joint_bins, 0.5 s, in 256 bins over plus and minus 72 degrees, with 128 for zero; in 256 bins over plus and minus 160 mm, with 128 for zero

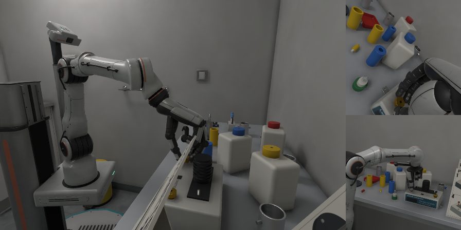R joints 41 3 94 10 64 -76, 551 -304 961, 2 -10 -99, 100 9 1, 17, tips 21 46 176, 33 85 178, 9 83 177, -14 61 79, -31 59 72. Torso joints 293. Base. Camera 488 -845 1224, 4 97 -23, 100 -4 0

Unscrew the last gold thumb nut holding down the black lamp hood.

128 128 129 129 127 128 5 128 123 130 128 130 129 128 131 129 128 128 128 128 128 128 128 128 128 128
